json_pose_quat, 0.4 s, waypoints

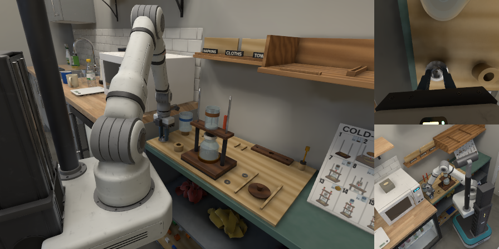R 337 414 35, -1 0 -100, 37 -93 0, 30. Base. Camera -2 -472 520, 43 81 -40, 89 -46 4
{"arm": {"position": [0.337, 0.414, 0.035], "rotation": [0.002, -0.982, -0.188, 0.004], "gripper": 0.030}, "base": [0.000, 0.000, 0.000]}

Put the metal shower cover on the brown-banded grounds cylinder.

{"arm": {"position": [0.337, 0.412, 0.051], "rotation": [0.002, -0.982, -0.188, 0.003], "gripper": 0.017}}
